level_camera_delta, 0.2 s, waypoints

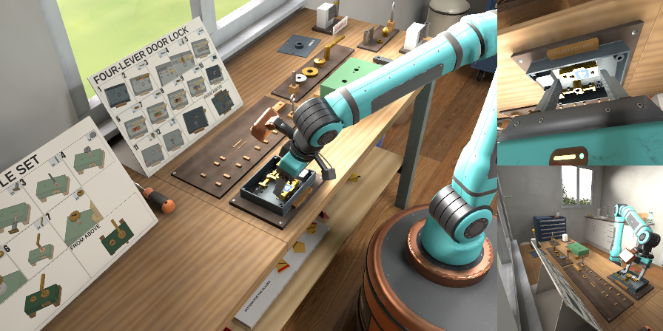R 51 836 900, -28 94 20, -59 0 -81, 73. Camera 1737, -3 65 76, 100 5 0

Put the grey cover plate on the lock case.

R502474523500504501500
